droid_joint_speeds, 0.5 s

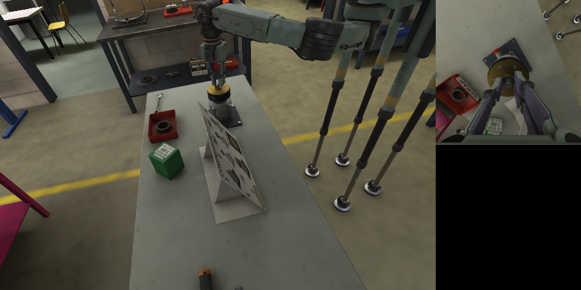R joints -32 105 84 93 75 95 71, 734 -148 188, 0 0 -100, -72 69 0, 23. Torso joints 618. Base. Camera 984 651 638, -18 -70 -69, -93 35 -11

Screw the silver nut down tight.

[0.00, 0.16, 0.16, -0.02, -0.15, -0.16, -2.02, 0.81, 0.000, 0.000, 0.000, 0.000]
